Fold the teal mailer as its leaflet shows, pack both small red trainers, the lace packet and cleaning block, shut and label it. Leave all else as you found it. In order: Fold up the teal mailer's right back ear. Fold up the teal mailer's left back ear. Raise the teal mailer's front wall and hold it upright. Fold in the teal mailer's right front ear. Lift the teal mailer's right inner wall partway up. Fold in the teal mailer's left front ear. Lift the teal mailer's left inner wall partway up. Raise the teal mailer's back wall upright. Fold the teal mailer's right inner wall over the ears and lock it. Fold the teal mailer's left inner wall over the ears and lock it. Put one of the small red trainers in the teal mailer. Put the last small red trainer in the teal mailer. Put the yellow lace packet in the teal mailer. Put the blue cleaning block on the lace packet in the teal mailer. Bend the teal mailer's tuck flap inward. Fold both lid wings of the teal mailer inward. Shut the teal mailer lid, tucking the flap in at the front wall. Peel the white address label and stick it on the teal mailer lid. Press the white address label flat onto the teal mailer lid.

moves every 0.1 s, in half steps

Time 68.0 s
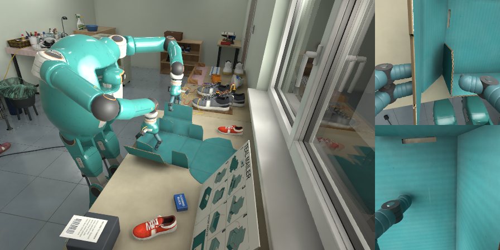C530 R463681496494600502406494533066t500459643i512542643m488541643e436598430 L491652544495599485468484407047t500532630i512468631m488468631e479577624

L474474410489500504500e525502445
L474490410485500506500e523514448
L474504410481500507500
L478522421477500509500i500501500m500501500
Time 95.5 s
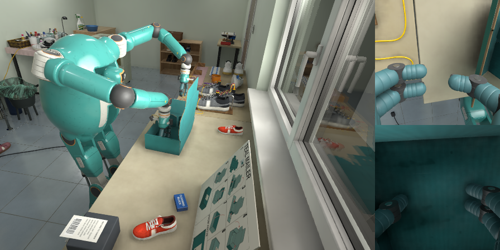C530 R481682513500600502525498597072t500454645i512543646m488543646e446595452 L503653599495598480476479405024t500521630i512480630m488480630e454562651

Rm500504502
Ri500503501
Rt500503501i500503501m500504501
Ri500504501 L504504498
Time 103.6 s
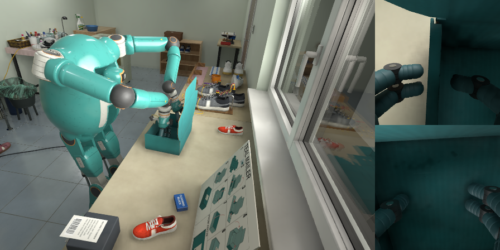C530 R481682513501600501525499597073t500455646i512546646m488543646e446595451 L506672548539592490475501403030t500523629i512477630m488477631e483575613

R498494499m500498501 L464414509507498535500t500501500
R498462499i500506501 L449422517507500535500
R500422500t500499500i500499500m500500501 L445428534508500531500
R498400499i500494500m500502500 L445438553506500526500
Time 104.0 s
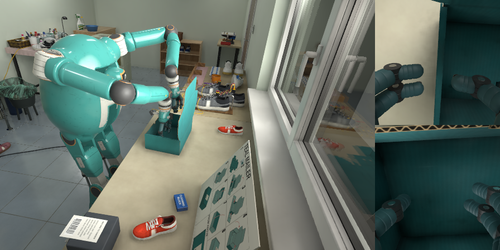C530 R481670513501600501525498597072t500457646i512550647m488542647e447590449 L496655554518598495475500403030t500524629i512477630m488477631e479560619

R494396492e500432479 L452448569506500524500e455458562
R490402478i500495500 L462456573504500520500e453466562
R478422455t500499500 L478476547502500513500
R466448432
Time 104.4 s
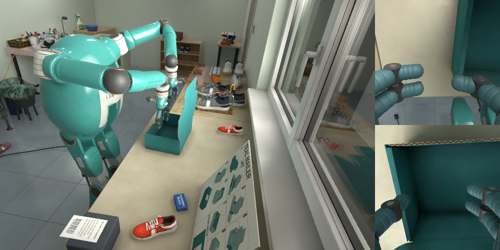C530 R479652508501600501525498597072t500456646i512545647m488544647e445577441 L489647566508600497475499403030t500524629i512477630m488477631e470553632

R462466418500500503500
R460482411502500507500
R460496411502500513500e447490426
R463508416502500513500e450496439
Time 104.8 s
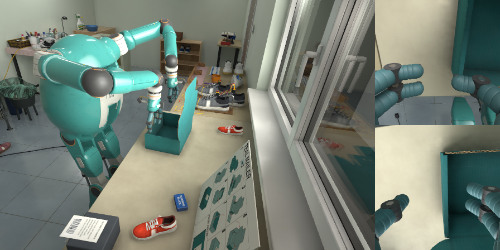C530 R470647487496600503525498597072t500455646i512544647m488544647e435572424 L489647566507600498475499403030t500524629i512477630m488477631e470553631

R477510447502500510500
R491508479
hold
hold
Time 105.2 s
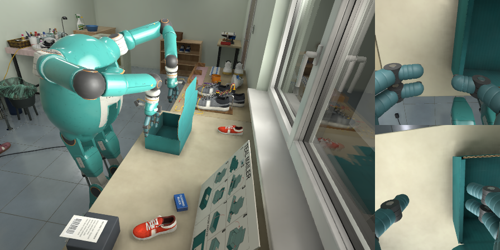C530 R468648482493600504525498597072t500455646i512544647m488544647e430572419 L489647566507600498475500403030t500524629i512477630m488477631e470553631

hold
hold
L497504500
R498502499
L499504502
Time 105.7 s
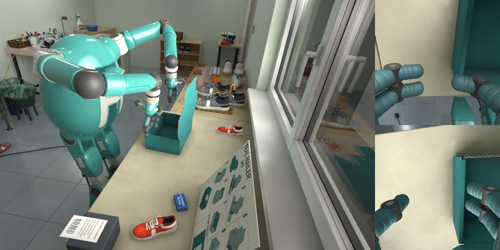C530 R468648482493600504525498597072t500455646i512544647m488544647e430572419 L489648566507600498475500403030t500524629i512477630m488477631e470553631

hold
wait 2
Lt500504504i500496504m500496504
Lt500517513i500483513m500482513
R500502500 Lt500533517i500464517m500464517
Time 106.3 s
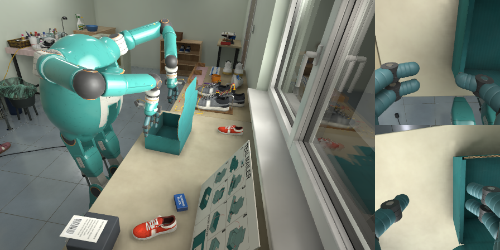C530 R468648482493600504525498597072t500455646i512544647m488544647e430572419 L489648566507600498475500403041t500529635i512471636m488472636e470553631

Lt500540512i500460512m500460512
Lt500534504i500467503m500468503
Lt500520499m500482499
Li500492499
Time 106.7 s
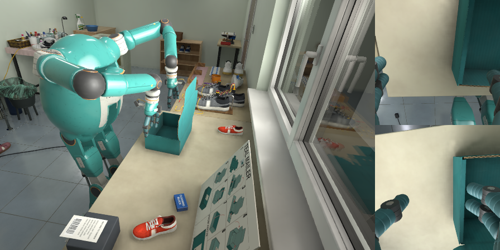C530 R468648482493600504525498597072t500455646i512544647m488544647e430573419 L489648566507600498475500403126t500574646i512428647m488427647e470553631

Lm500497499
hold
Rt500497501i500503500m500503500
Rt500488503i500512502m500512502
Rt500481502i500518501m500520501
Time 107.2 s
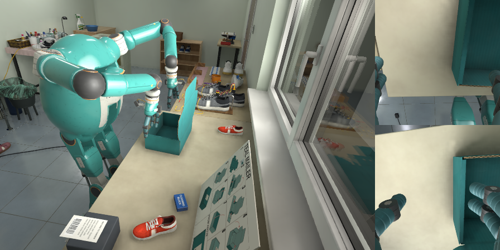C530 R468648482493600504525498597086t500448648i512551648m488551648e430573419 L489648566507600498475500403126t500575646i512426647m488426646e470553631

Rt500478500i500525499m500521500
Rt500480497i500519498m500519498
Rt500489498i500512498
Rt500494498
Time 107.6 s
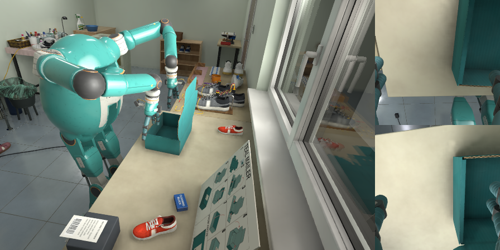C530 R468648482493600504525498597126t500426646i512573647m488572647e430573419 L489648566507600498475500403126t500575646i512426647m488426646e470553631

hold
R501500498t500502500i500497500m500498500 L502500501t500498500i500503500m500503500
R503492471500498500500t500511500i500489500m500490500 L526494522t500489500i500511500m500511500
R506484434500494500500t500512500i500488500m500489500 L556486548t500488500i500511500m500512500
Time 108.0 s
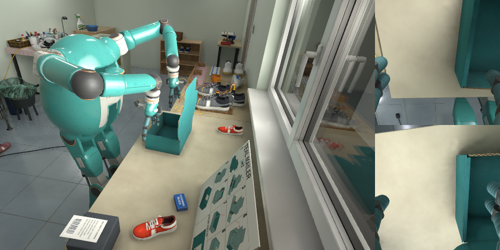C530 R468647480493600504524498597123t500429646i512569647m488569647e429572418 L491647567507600498475500403124t500571646i512430647m488431647e469553632

R509490408498486499500t500511499i500489499m500490499 L578494563t500490499i500510499m500511499
R510506401500478497500t500508499i500489499m500490499 L582510567t500493499i500510499m500511499
R510516398500476497500t500506500i500488500m500489500 L585520567t500494500i500511500m500512500
R510518398500476497500t500505500i500494500m500489500e455500467 L588522567t500494500i500511500m500506500
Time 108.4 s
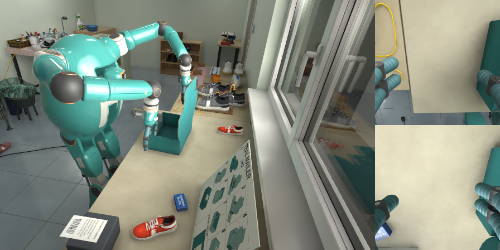C530 R470648457494600502509498600094t500442645i512552646m488554647e418572409 L511649583507600497475499403095t500558646i512446647m488447646e466556638

R512516400500476497500t500506500i500494500m500495500e458498472 L592522562501498498500t500494500i500505500m500506501
R512514400500476497500t500507500i500497500m500496500e461500475 L594520553501496496500t500493500i500504500
R510514398500476497500t500501501i500494501m500496500 L600514527499492492500t500502500m500504500
R510514398500476497500t500498500i500499500m500499500 L603506499499488489500t500493501i500510500m500510500e540518453
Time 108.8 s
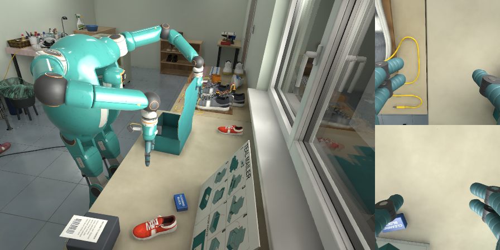C530 R473651435496600502491498600084t500447646i512547647m488548647e410572403 L532653592510599497479500402086t500554646i512451647m488452647e470560634

R513510398500476497500t500503500m500499500 L602502469499486486500t500497500i500501500m500501500
R512512400500476497500t500509500i500494500m500493500 L600500451499486486500i500502500m500501500
R510512398501476496500t500503500i500501500m500501500 L596504442498488487500t500499499i500497500m500496500
R510516398500476497500t500501500m500501500 L594506441499492492500i500498500
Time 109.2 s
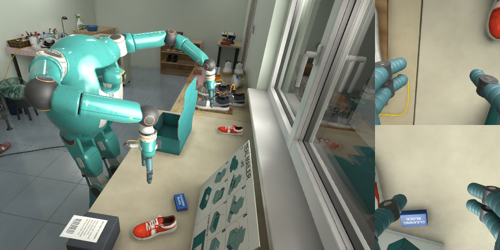C530 R475654413498600502474498596077t500452646i512546647m488546647e405574400 L553653581519598497488499401079t500550646i512454647m488453647e480566619

R510520414500482497500 L581512454
R507522436498490499500e503510503 L567516468501500496500
R506522447498494499500m500501500e505508504 L559520480
R505516457 L548516483
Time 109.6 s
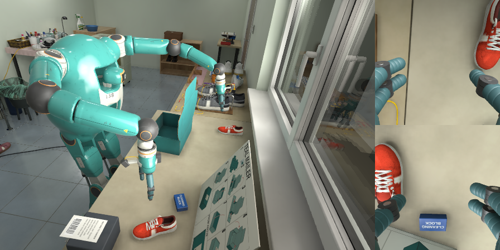C530 R477658399499600501467498594080t500451646i512548647m488547647e405577401 L567657574520598498489500401080t500549645i512453647m488452647e487577601

R501512474500498500500 L523512491
hold
L503496503
hold
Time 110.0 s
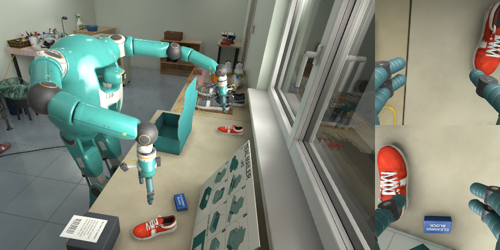C530 R477659396499600502466498594080t500451646i512548647m488548647e405578401 L569658573521598498489500401080t500549645i512452647m488452647e487581595

hold
R500502500 B502498499
B510492493
B522484486
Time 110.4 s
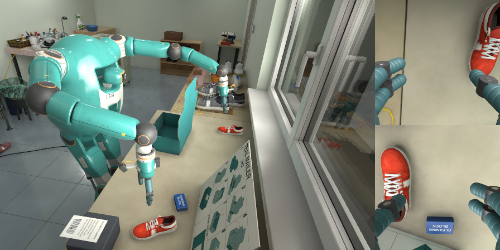C530 R476658395499600501467499594080t500451646i512548647m488548647e406578399 L570658571521598497488500401080t500549645i512452647m488452647e489581593

B531478481
B533475479
B528478482
B517487489
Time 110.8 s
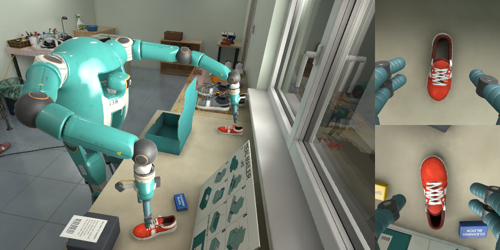C530 R479660374499600502472498596080t500451646i512548647m488548647e407578385 L582658543520598497482501402080t500549645i512452647m488452647e501581573

hold
hold
hold
hold
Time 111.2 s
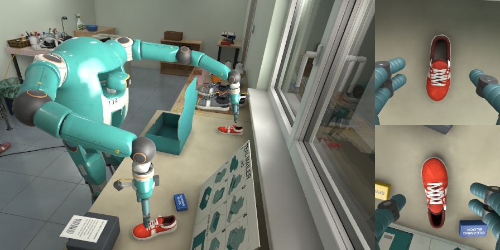C530 R478659375499600501473499596080t500451646i512548647m488548647e407578383 L582658545521598496482500402080t500549645i512452647m488452647e502581571

hold
hold
hold
hold
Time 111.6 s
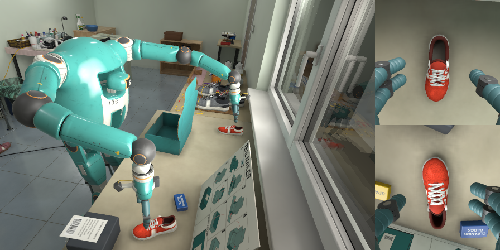C530 R478659374499600501473498596080t500451646i512548647m488548647e407578383 L582658544520598496482500402080t500549645i512452647m488452647e502581571

hold
hold
R530524505498500499500 L475530502500502500500
R555550510497498497500 L451560505500504500500
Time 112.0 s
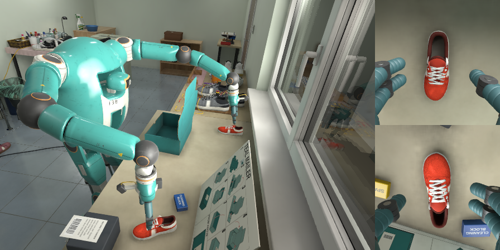C530 R482662375500600501472499596080t500451646i512548647m488548647e409579384 L578662544520598497481501402080t500549645i512452647m488452647e502580574

R548572512 L461580506
R526576504 L486578501
R507568498 L501568496
R495552496 L510550495
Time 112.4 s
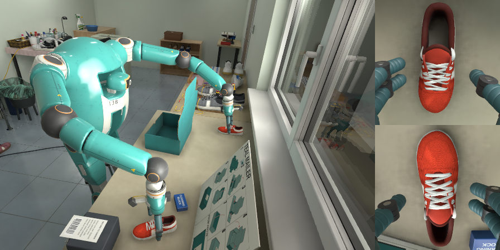C530 R487677376500600500472500596080t500451646i512548647m488548647e418590390 L576677544520598496480500402080t500549645i512452647m488452647e502587576

R496528499 L508528499
hold
hold
hold
hold
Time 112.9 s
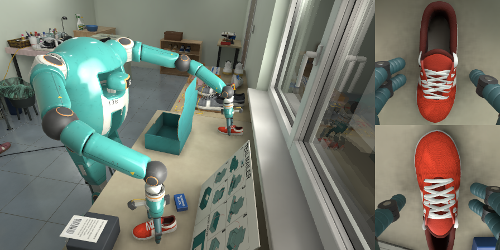C530 R486679376500600500472500596080t500451646i512548647m488548647e418592390 L576679544520598496480500402080t500549645i512452647m488452647e501592573

hold
R500498500
L500498500
hold
hold
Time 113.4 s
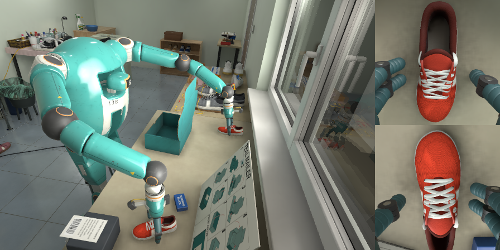C530 R486679376500600500472500596080t500451646i512548647m488548647e418592390 L576679544520598496480500402080t500549645i512452647m488452647e501591573

hold
Rt500505500i500495500m500495500 Lt500494500i500505500m500505500
hold
Ri500495500
Ri500495500m500495500 Li500505500m500505500
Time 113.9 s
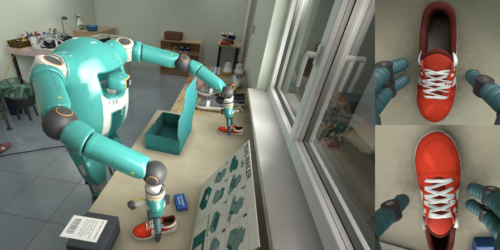C530 R486679376500600500472500596071t500455646i512543647m488543647e418592390 L576679544520598496480500402070t500544645i512457647m488457647e501591573

Rt500502500i500495500m500495500 Lt500496500i500505500m500505500
Rt500503500i500495500m500495500 Lt500495500i500505500m500505500
Rt500504500i500495500m500495500 Lt500495500i500505500m500505500
Rt500504500i500495500m500495500 Lt500495500i500505500m500505500
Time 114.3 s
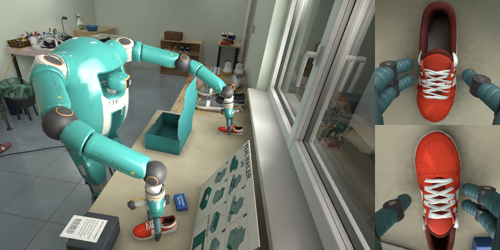C530 R486679376500600500472500596062t500459646i512538647m488538647e418592390 L576679544520598496480500402059t500539645i512463647m488462647e501591573

Rt500505500i500495500m500495500 Lt500495500i500505500m500505500
Rt500505500i500495500m500495500 Lt500495500i500505500m500505500
Rt500505500i500495500m500495500 Lt500495500i500505500m500505500
Rt500505500i500495500m500495500 Lt500495500i500505500m500505500
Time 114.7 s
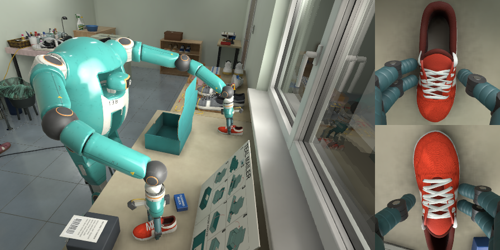C530 R486679376500600500472500596051t500464646i512533647m488532647e418592390 L576679544520598496480500402048t500533645i512468647m488468647e501591573

Rt500505500i500499500m500495500 Lt500495500i500505500m500505500
Rt500506500i500501500m500495500 Lt500495500i500505500m500501500
Rt500506500m500494500 Lt500501500i500506500
Rt500506500m500498500 Li500506500
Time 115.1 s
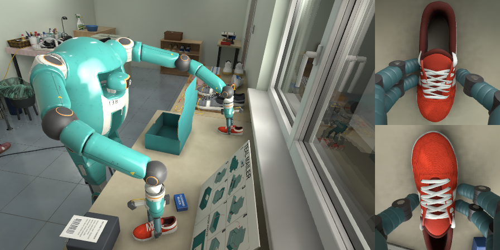C530 R486679376500600500472500596044t500470646i512533647m488528647e418592390 L576679544520598496480500402044t500532646i512473647m488468647e501591573

Rt500505499i500496500m500496499 Lt500495499i500503499m500505499
Rt500509497i500492499m500492498 Lt500488497i500505498m500509498
Rt500513496i500489498m500488497 Lt500483496i500508497m500511497
Rm500488497 Lt500485497m500510498
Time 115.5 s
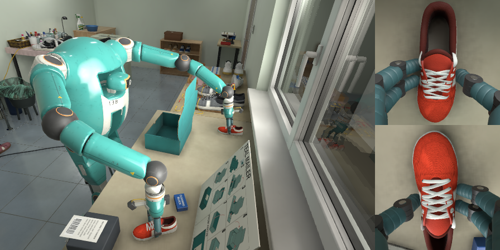C530 R486679376500600500472500596040t500472645i512530647m488528647e418592390 L576679544520598496480500402041t500530645i512474647m488470646e501591573

Rt500513496i500489498m500487497 Li500510498m500511498
Rt500513496
hold
Ri500491498
hold
R498492506 L496486507
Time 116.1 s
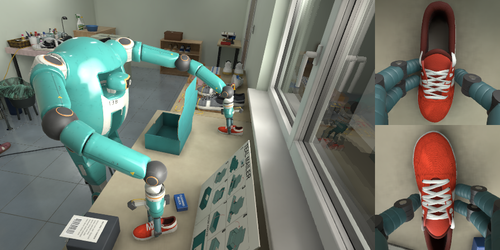C530 R486679376500600500472500596038t500473645i512528646m488526647e418592390 L576679544520598496480500402038t500528645i512474647m488471646e501591573

R494478519 L489464519
R491466532500502500500e485468487 L478450542
R488466542e485466487 L460454566
R487470552500506500500e485470487 L446464583
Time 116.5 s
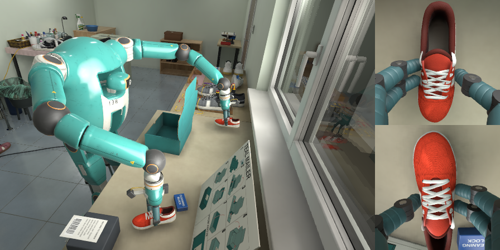C530 R484673383500600500473500596038t500473645i512528646m488526647e415586387 L570670555521598496480500402038t500528645i512475647m488471646e500580587

R485472561500508500500 L436472585
R484472565500510500500 L430478582499502502500
R484474568502512501500 L427478577
R486478569502514501500 L421482572e448456579
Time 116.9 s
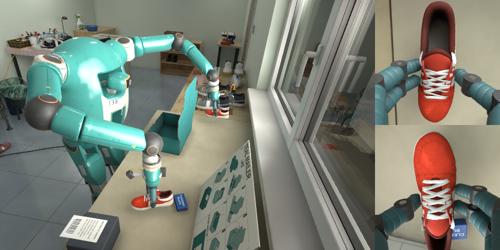C530 R481667397500600500481500598038t500473645i512528646m488526647e412581385 L555665573521598496479500402038t500528645i512475647m488471646e492569609

R487480571500516500500 L416482565
R489480569500514500500 L412478557499502502500
R487482571502514501500 L405478550
R489482572502514501500 L401476539502502501500
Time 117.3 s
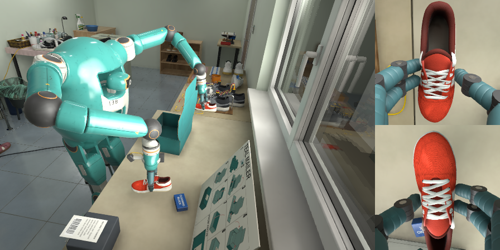C530 R478663412500600500492500600038t500473645i512528646m488526647e412579385 L536660585521598495478500402038t500528645i512475647m488471646e478561625

R489482572500514500500e516488509 L399474527502502501500
R490482570500514500500e519486511 L399474508
R490482570500514500500 L397474491499502502500
R489484572502514501500 L404474468
